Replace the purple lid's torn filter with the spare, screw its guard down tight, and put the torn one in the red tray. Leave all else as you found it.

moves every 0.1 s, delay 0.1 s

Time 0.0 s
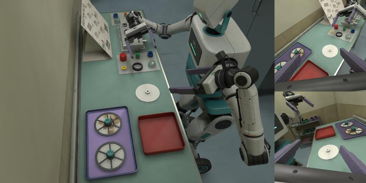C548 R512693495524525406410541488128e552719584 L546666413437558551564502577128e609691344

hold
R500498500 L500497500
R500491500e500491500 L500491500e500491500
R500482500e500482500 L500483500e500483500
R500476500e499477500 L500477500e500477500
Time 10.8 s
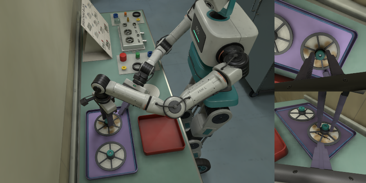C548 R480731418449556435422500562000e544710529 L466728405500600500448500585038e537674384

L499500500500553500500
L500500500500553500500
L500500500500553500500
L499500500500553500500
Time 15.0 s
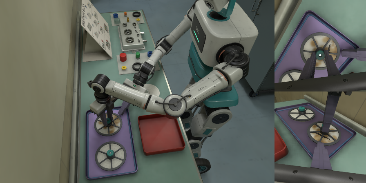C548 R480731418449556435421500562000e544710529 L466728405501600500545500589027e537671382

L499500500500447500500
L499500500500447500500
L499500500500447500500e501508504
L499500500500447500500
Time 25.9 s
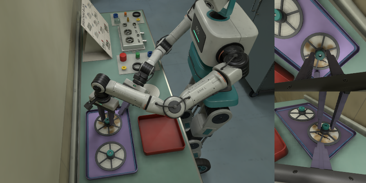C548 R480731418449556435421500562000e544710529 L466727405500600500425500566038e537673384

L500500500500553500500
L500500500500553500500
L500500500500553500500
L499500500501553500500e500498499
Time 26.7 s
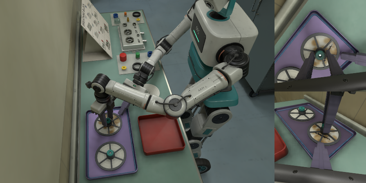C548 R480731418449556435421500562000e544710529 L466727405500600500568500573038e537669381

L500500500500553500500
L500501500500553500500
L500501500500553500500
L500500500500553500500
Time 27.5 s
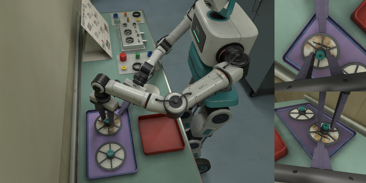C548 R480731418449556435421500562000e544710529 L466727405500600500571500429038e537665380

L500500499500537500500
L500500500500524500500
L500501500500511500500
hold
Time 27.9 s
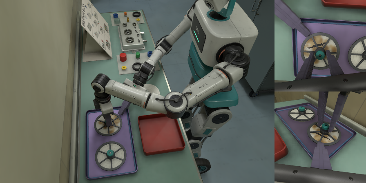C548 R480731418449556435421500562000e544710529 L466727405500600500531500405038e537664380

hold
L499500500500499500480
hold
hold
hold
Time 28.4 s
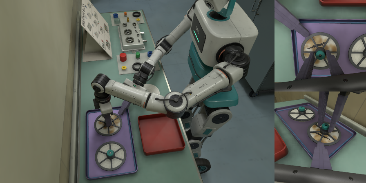C548 R480731418449556435421500562000e544710529 L466727405500600500530500404038e537664380

hold
hold
L500500500500493500500
L500500500500480500500e499505502
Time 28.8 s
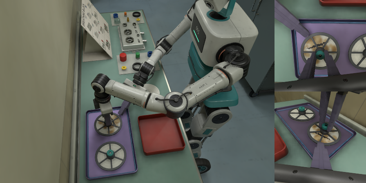C548 R480731418449556435421500562000e544710529 L466727405500600500533500406027e537664380

L500500500500466500500
L500500500500455500500
L500500500500449500500
L500500500500447500500
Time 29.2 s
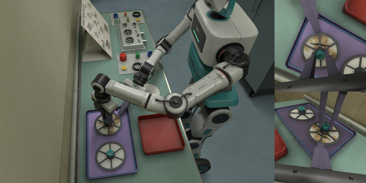C548 R480731418449556435421500562000e544710529 L466727405500600500583500444027e537666380

L500500500500447500500
L500500500500447500500
L500500500500447500500
L500500500501447500500
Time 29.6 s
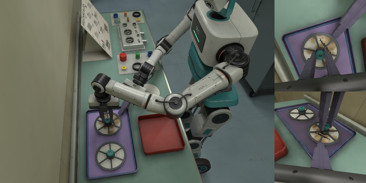C548 R480731418449556435421500562000e544710529 L466727405500600500598500520027e537668381

L500500500501447500500
L500500500500447500500
L500500500500447500500e499507504
L499500500500447500500
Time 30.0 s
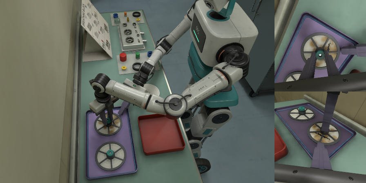C548 R480731418449556435421500562000e544710529 L466727405500600500562500578027e537669381

L499500500500447500500
L499500500500447500500
L499500500500447500500
L499500500500447500500
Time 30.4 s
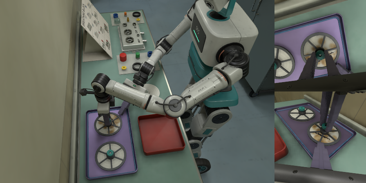C548 R480731418449556435421500562000e544710529 L466727405500600500487500599027e537671383

L499500500500446500500
L499500500500446500500
L499500500500447500500
L500500500500447500500
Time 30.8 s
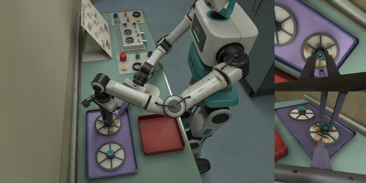C548 R480731418449556435421500562000e544710529 L466727405500600500414500551027e536673384

L500500500500447500500e500508505
L500500500500447500500
L500500500500447500500
L500500500500447500500
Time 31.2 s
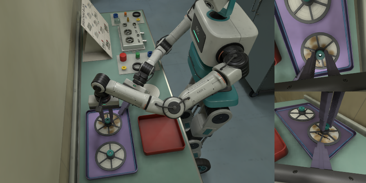C548 R480731418449556435421500562000e544710529 L466727405500600500404500473027e536676386

L500500499500453500500
L500500500500463500500
L500499500500476500500
L500498500500490500500
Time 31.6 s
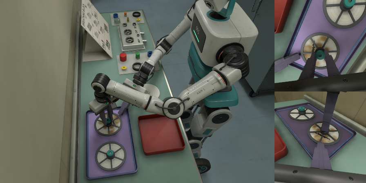C548 R480731418449556435421500562000e544710529 L466727405500600500433500426027e537678387

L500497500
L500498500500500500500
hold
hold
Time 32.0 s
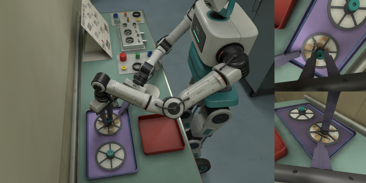C548 R480731418449556435421500562000e544710529 L466726405500600500434500425027e536678387

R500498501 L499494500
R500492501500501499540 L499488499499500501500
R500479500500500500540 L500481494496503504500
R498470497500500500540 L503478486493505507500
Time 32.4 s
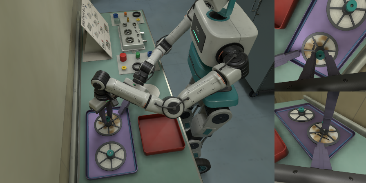C548 R480729419449556435422501563000e544709529 L466723405499600499434498425027e536677387

R489473488500500500540 L507484470490507509500e518506475
R479482479499500501540 L512494454488508511500
R475492475499500501520e483475480 L514498447488508511500
R477498476e481472484 L514498448488508511500
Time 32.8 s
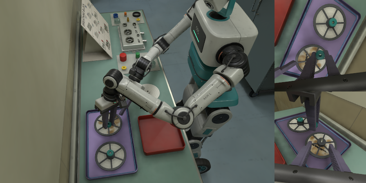C548 R472719411448555435422500562057e537700522 L470717386480596482428473436027e548680371

R482500484499501501500e486478488 L514497449488509512500
R489501491e493487493 L514496449488509512500
R495501496 L514495448487508512500
R499500499 L514496449487508512500
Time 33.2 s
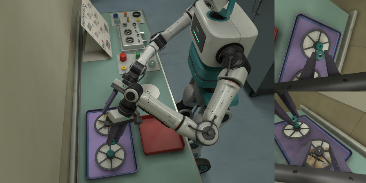C548 R467719406447554435422500563057e533693518 L476715364459586469428449453027e569679355

R500500500 L514496449488508512500
L514495450488508512500
L513494453488508511500
L511495459490507510500
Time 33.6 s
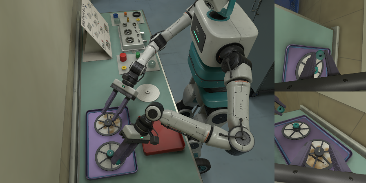C548 R467719406447554435422500563057e533694518 L482713342441570461434429473027e592667344

L508496471493506508500
L505498483495504505500
L502499492
hold
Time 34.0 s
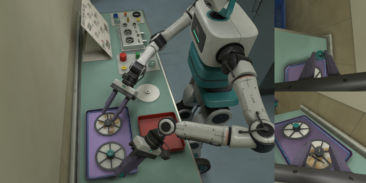C548 R467719406447554435422500563057e533694518 L484712333433562459439422483027e601656342

hold
hold
R498501497
R495503494e496491495
R495510494e495490496
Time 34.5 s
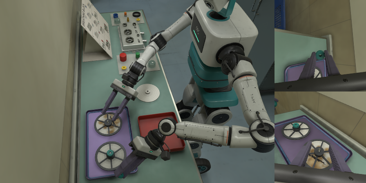C548 R466720405447554435422500563057e532692517 L484712333433562459439423483027e601656342

R496517495
R498517498
R500513499
R500511500
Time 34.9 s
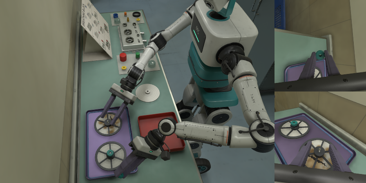C548 R465726404447554435422500563057e533692515 L484712333433562459439423483027e601656342

R500508500
R500504500
hold
hold
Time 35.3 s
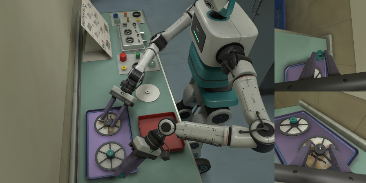C548 R465729404447554435422500563057e533693515 L484712333433562459439423483027e601656342

R500500500500500500476
hold
hold
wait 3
R500500501500500500493
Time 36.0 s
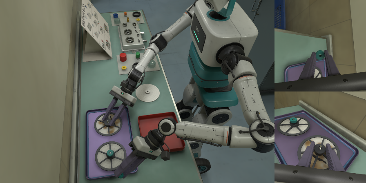C548 R465729403447554435422500563037e533693515 L484712333433562459439423483027e601656342

R500496500
R500490500500500500504
R500482500
R500478500
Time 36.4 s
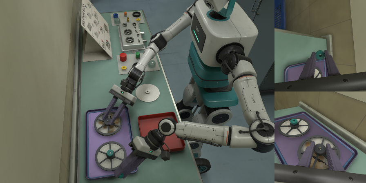C548 R465724404447554435422500563036e532691516 L484712333433562459439423483027e601656342

R500480500
R500485500
R500492500
hold
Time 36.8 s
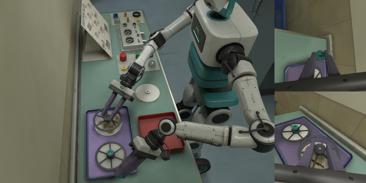C548 R465718404447554435422500563036e531689516 L484712333433562459439423483027e601656342

hold
R498500506500501500500
R496500514500502500500
R492500527500504500500
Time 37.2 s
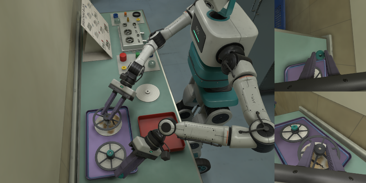C548 R464718407446554435423500564036e531690518 L484712333433562459439423483027e601656342

R489499538500506500500
R486499546500507500500
R485499550500507499500 L501500500
R485499552500508500500
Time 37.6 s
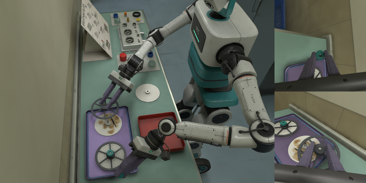C548 R460718423441554440429500570036e530693528 L484712333433562459439423483027e601656342

R485499553500508500500
R486500551500508500500e502503535
R486503547500508500500
R490514534501506500500
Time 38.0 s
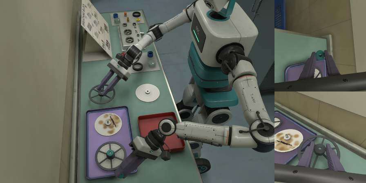C548 R453718448434554448439501579036e532696548 L484712333433562459439423483027e601656342

R495524519
R498527508500501500500
R499524502
R500517500
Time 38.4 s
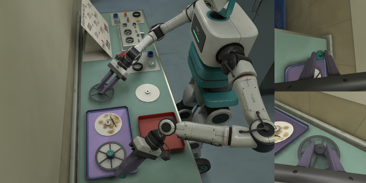C548 R452727453432555450441501581036e535699551 L484712333433562459439423483027e601656342

R500511499500500500520
hold
R501502500
R501501500
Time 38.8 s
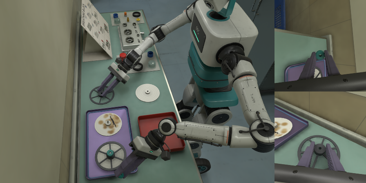C548 R452731453432554450441500581038e536701551 L484712333433562459439423483027e601656342

hold
hold
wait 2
R500493500
R500485499
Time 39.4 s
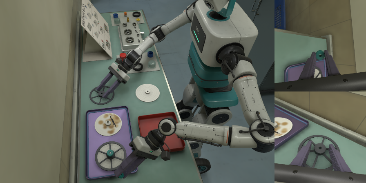C548 R452731453433555450441501581056e536701551 L484712333433562459439423483027e601656342

R500474498
R502466493500500500488
R508473477500496500500
R513486459500493500500
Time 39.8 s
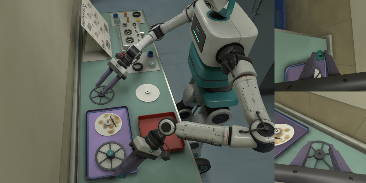C548 R452721452432555450441501581056e534698550 L484712333433562459439423483027e601656342

R516497450500492500500e493493470
R518501448500491500500
R518504449500491500500
R518503449500492500500
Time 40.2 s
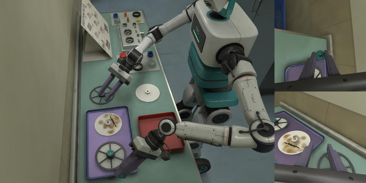C548 R459718429440555442431501572044e530694534 L484712333433562459439423483027e601656342

R517503453500492500500
R514502459500493500500
R510502471500495500500
R507501482500497500500
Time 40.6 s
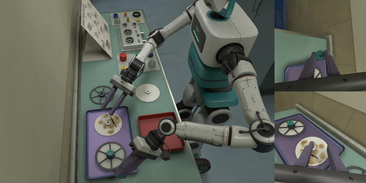C548 R465719409447555436423500564044e531691521 L484712333433562459439423483027e601656342

R503500492
hold
hold
R497502497
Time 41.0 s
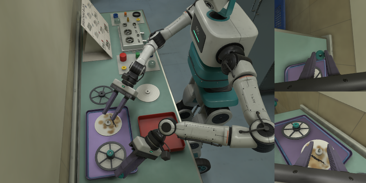C548 R467719406448555435422500563044e531691519 L484712333433562459439423483027e601656342

R495505494
R495511493
R496518494
R498519496
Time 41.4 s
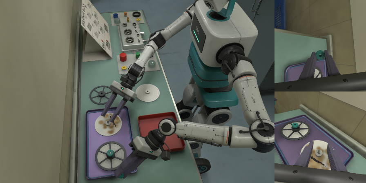C548 R465722404448555435422500563044e531690516 L484712333433562459439423483027e601656342

R500515499
R500511501
R500509501
hold
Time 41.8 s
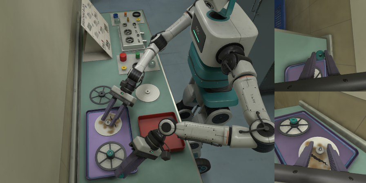C548 R464729403448555435422500563044e533692515 L484712333433562459439423483027e601656342

hold
hold
R500500500500500500478
hold
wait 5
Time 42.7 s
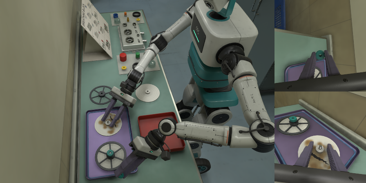C548 R464730403448555435422500563044e534693514 L484712333433562459439423483027e601656342

hold
hold
hold
R500497500500500501494
R500492500
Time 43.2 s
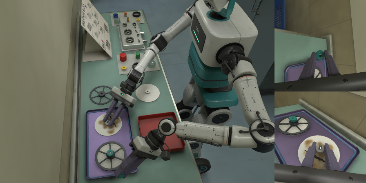C548 R464730403448555435422500563026e534693514 L484712333433562459439423483027e601656342

R500485500
R500478500
R500477500
R499480500
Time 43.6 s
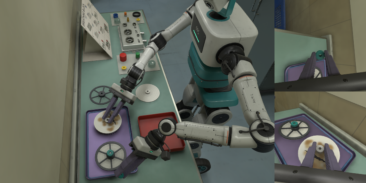C548 R465722403447555435422500563026e532691515 L484712333433562459439423483027e601656342

R499486500
hold
hold
hold
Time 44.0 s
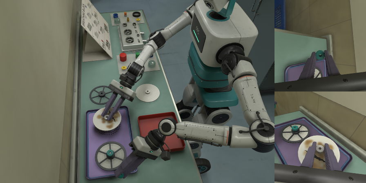C548 R464718403447555435422500563026e531689515 L484712333433562459439423483027e601656342

R507500499500499500500
R515500497500498500500
R527499494500496500500
R539499491500493499500
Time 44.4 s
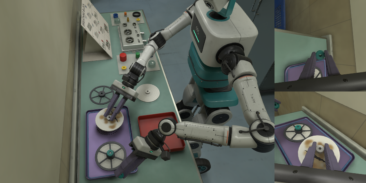C548 R469718402449555434421500561026e531690516 L484712333433562459439423483027e601656342

R548499489500492500500
R552500489500492500500
R554499489500491500500e505508503
R554499488500491499500e504506501
